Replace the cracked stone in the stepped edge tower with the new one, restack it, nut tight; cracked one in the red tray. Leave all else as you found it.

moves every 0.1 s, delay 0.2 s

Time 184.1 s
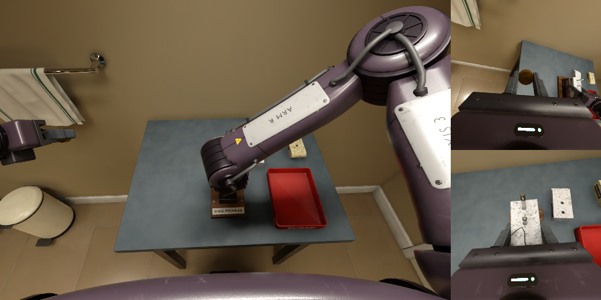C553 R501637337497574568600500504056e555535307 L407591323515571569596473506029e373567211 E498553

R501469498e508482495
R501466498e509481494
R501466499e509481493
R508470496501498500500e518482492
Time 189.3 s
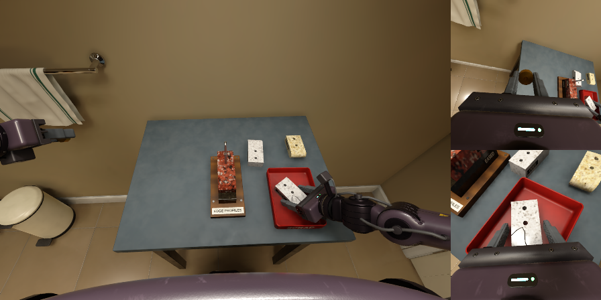C553 R554652316459573555580500560074e631556240 L406590324515571569596473507029e373567211 E498553

R500475508496522498500
R498488512494529498500
R497496512494528498500
R498499511496524499500e489498555
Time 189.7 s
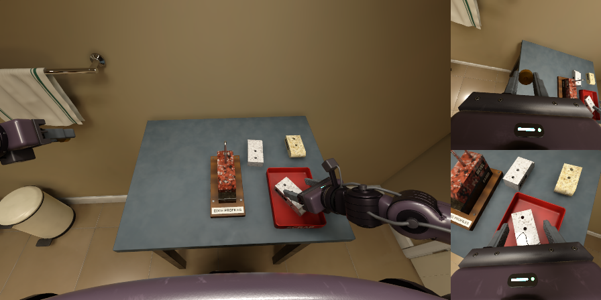C553 R555642319476577559593501537074e631555244 L406590324515571569596473507029e372567212 E498553

R498500508496522499500e483500557
R498500505496521500500e476498560
R498501506496521500500
R499501508496523500500
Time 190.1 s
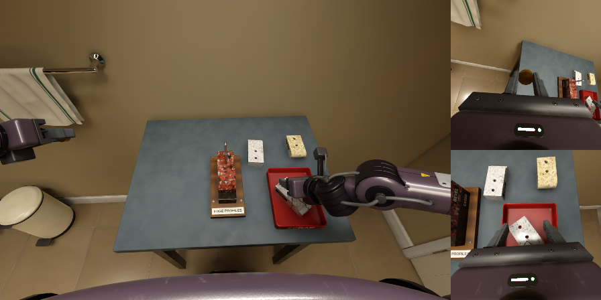C553 R553642323498581558600500502074e623555268 L406591324515571569596473507029e373568211 E498553

R497501509495524501500
R497502508495525501500e460501543
R496502508494532502500e452489543
R494503510493540504500e445474540 Le499502501
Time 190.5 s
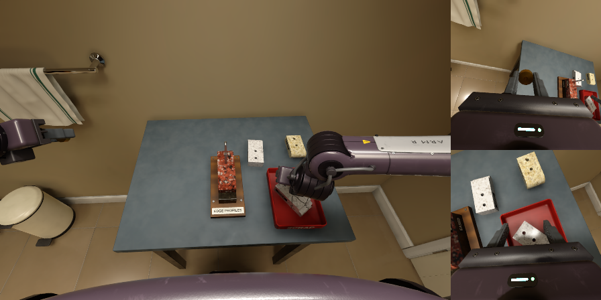C553 R552642327516585551595501468074e607555290 L406590324515571569596473507029e373567211 E498553

R492502513493546506500e444469532
R490501515494549507500e451471521
R488501516495550509500e455473514
R487502515497550510500e462480509
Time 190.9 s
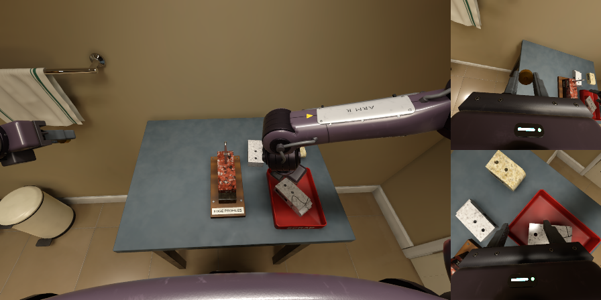C553 R549643333534591525558501419074e584543304 L406590323515571569596473507029e373567211 E498553

R486501516499550510500e477497506
R485502517501549510500e489513505
R485503518502549510500e496519504
R484502519504550509500e496514503
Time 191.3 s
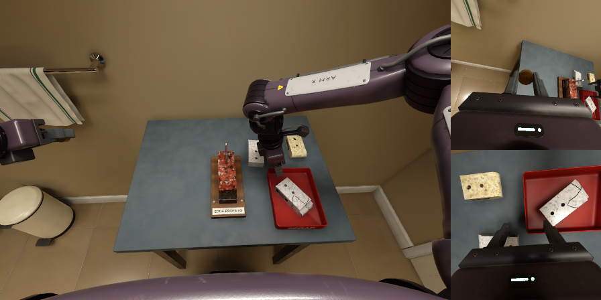C553 R542644341528596496485501401074e574540306 L407590323515571569596473507029e373568211 E498553

R484502520506550508500e500509501
R484502521508550507500e503513500
R486501521509548505500e503515500 Le499498501
R488501520509545503500
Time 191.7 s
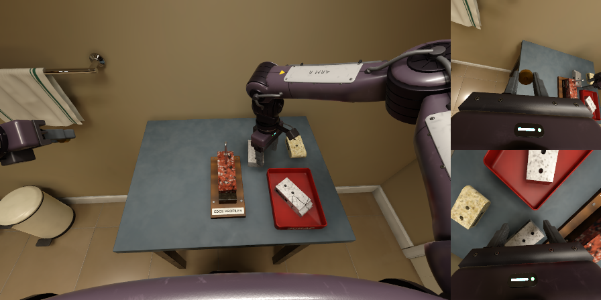C553 R534645350508599489420500440074e573545307 L406590323515571569596473507029e373568211 E498553

R490501517507537502500
R494501511505526501500
R497499506504515500500
hold
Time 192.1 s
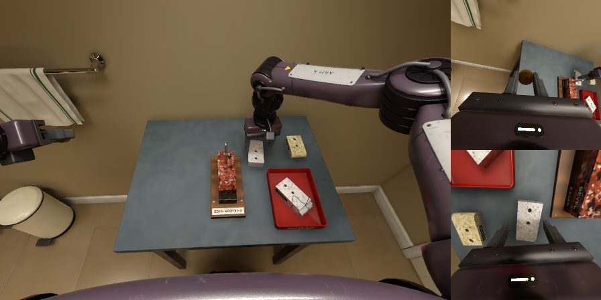C553 R529646359500600498400500498074e574551307 L406590323515571569596473507029e373568210 E498553

R501500499
R501500499
R501500499500500500504
R501503499
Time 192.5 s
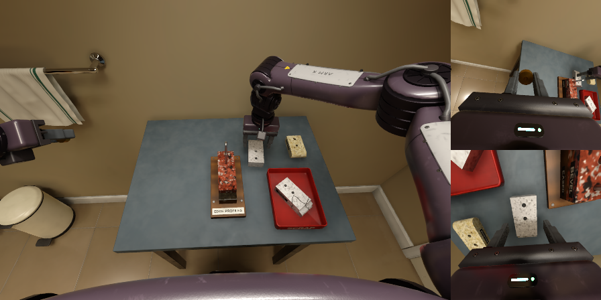C553 R528646360500600500400500506074e574551307 L406590323515571569596473507029e373568211 E498553

R501510498
R501517499
R502522500
R501522499
R501518499
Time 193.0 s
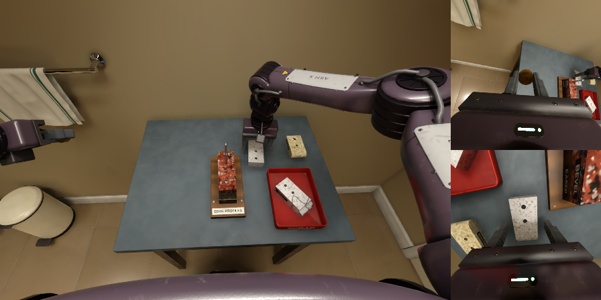C553 R528652360500600500400500507078e572555307 L406590323515571569596473507029e373568211 E498553

R501510499
R502503499
R501500498
hold
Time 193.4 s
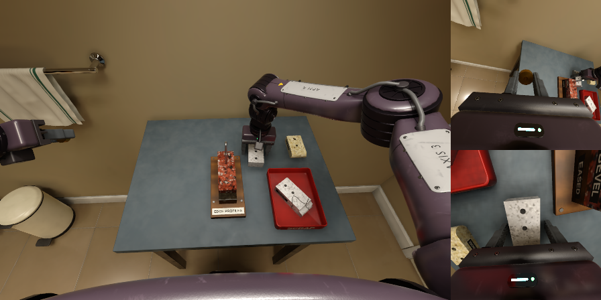C553 R528659360500600500400500507078e571559307 L406590323515571569596473507029e373568210 E498553

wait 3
R502499499
hold
R502499498
hold
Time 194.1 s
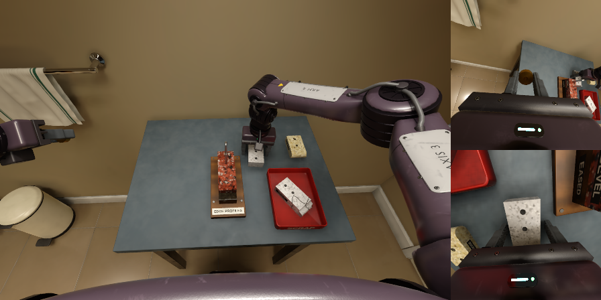C553 R529659360500600500400500506078e571559307 L406590323515571569596473507029e373568210 E498553

hold
R501499499500500501460
R501499499500500501460
R501499499500500500460
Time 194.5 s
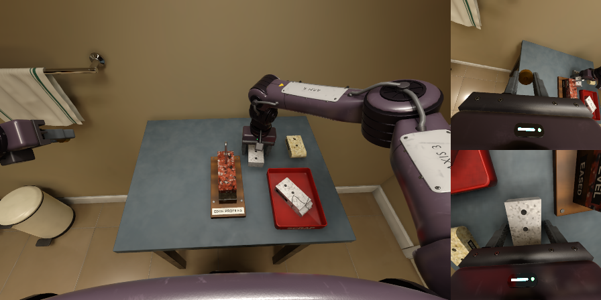C553 R529659360500600500400500506078e572559307 L406590323515571569596473507029e373568210 E498553

hold
hold
R501500498500500500460
R501500498500500500460
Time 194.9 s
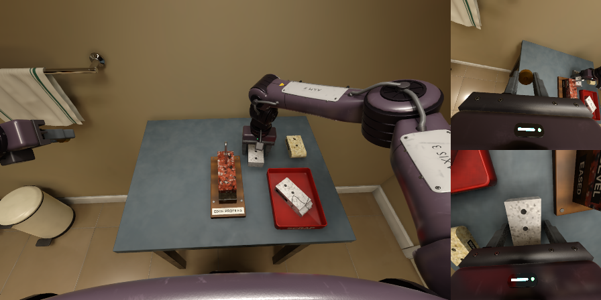C553 R529659360500600500400500506061e572559307 L406590323515571569596473507029e373568210 E498553

R501500498500500500490
R501498498500500500490
R501490498500500500490e498491501
R501479498500498500500e500486502
R501466496500490500500e505480500
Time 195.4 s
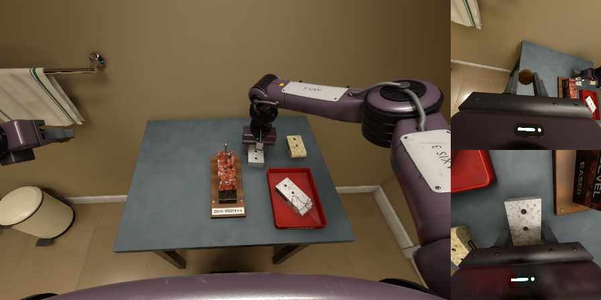C553 R529659360500600500400500506056e572557307 L406590323515571569596473507029e373568210 E498553

R501461492500480500500
R500466489500470501500
R499476486500464501500
R500484486500462500500
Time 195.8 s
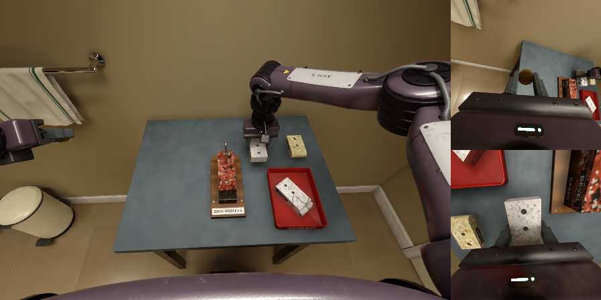C553 R529644358500600500401500484056e576547306 L406590323515571569596473507029e373567210 E498553

R499486487500461500500e501484498
R499487486500461500500e502482497
R500487486501462500500e501483497
R500487485500462500500e502484496
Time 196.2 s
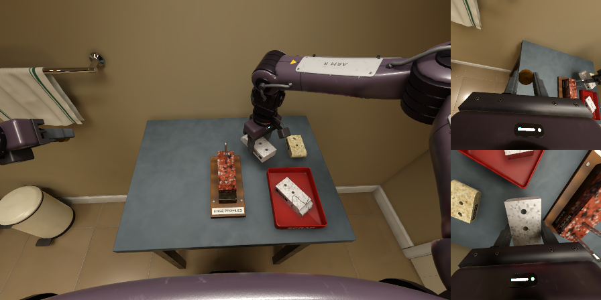C553 R528638352500600500427500431056e579540304 L406590323515571569596473507029e373567210 E498553

R500487485500461500500e501485496
R500488486500461500500e500485496
R499487486500462500500e500485496
R499487486500462500500e500484495
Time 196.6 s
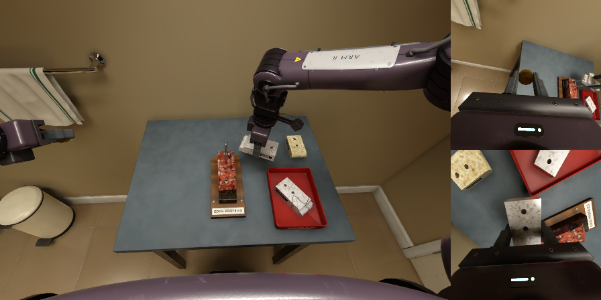C553 R527633346500600500479500402056e581532302 L406590323515571569596473507029e373567211 E498553

R500487486500461500500e500485495
R500487486500461500500e500484494
R500487486500462500500e500484494
R500487486500461500500e499485494
